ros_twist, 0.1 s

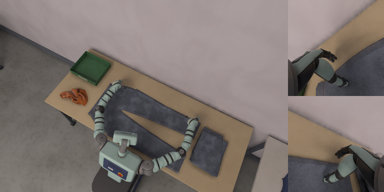R 775 -419 830, 9 15 -99, 86 -51 0, 69, tips 13 -2 104, 18 80 105, 4 80 105. L 763 422 828, 0 0 -100, -91 -41 0, 69, tips 13 1 105, 18 -80 105, 4 -81 105. Base. Camera -69 -274 2741, 39 20 -90, 48 -88 2

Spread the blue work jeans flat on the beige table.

right_twist: {linear: {x: -0.002, y: 0.001, z: -0.013}, angular: {x: 0.00, y: 0.00, z: 0.00}}
right_gripper: {position: 0.070}
right_thumb: {thumb_x: 0.000, thumb_y: 0.000, thumb_z: 0.000}
right_index: {index_x: 0.000, index_y: 0.000, index_z: 0.000}
right_middle: {middle_x: 0.000, middle_y: 0.000, middle_z: 0.000}
left_twist: {linear: {x: 0.000, y: 0.000, z: 0.000}, angular: {x: 0.00, y: 0.00, z: 0.00}}
left_gripper: {position: 0.069}
left_thumb: {thumb_x: 0.000, thumb_y: 0.000, thumb_z: 0.000}
left_index: {index_x: 0.000, index_y: 0.000, index_z: 0.000}
left_middle: {middle_x: 0.000, middle_y: 0.000, middle_z: 0.000}
cmd_vel: {linear: {x: 0.000, y: 0.000}, angular: {z: 0.00}}
